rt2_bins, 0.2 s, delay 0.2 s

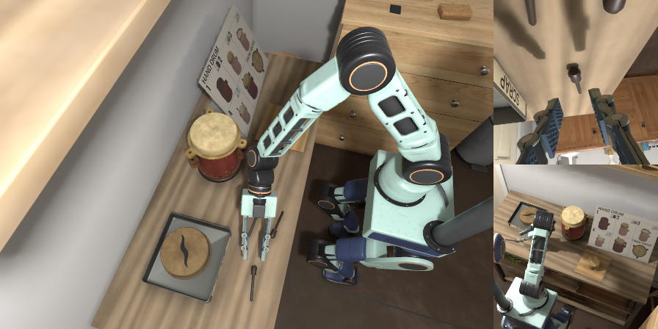R 394 297 77, -13 73 -67, -97 -23 -7, 37. Base. Camera 344 481 950, 15 -46 -88, -96 -28 -2

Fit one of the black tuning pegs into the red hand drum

0 128 128 127 128 129 127 187 128 128 128
